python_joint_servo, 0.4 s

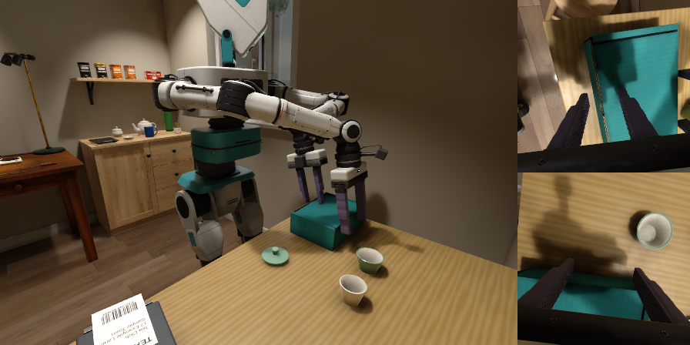R joints 89 0 -109 55 -91 67 57, 601 -1 68, 21 0 -98, 0 -100 0, 96. L joints 82 22 -100 109 63 -81 1, 440 44 72, 28 0 -96, 96 0 28, 48. Torso joints 370. Base. Camera 835 -636 426, -66 68 -32, 72 70 0
right.servo_j([1.548, -0.002, -1.902, 0.957, -1.581, 1.170, 1.002])
right.gripper.move(0.096)
left.servo_j([1.437, 0.384, -1.737, 1.909, 1.091, -1.411, 0.025])
left.gripper.move(0.048)
torso.move(0.370)
base.move(0.000, 0.000, 0.000)

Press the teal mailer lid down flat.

right.servo_j([1.565, 0.006, -1.893, 0.967, -1.573, 1.184, 0.993])
left.servo_j([1.448, 0.387, -1.726, 1.920, 1.110, -1.424, 0.025])
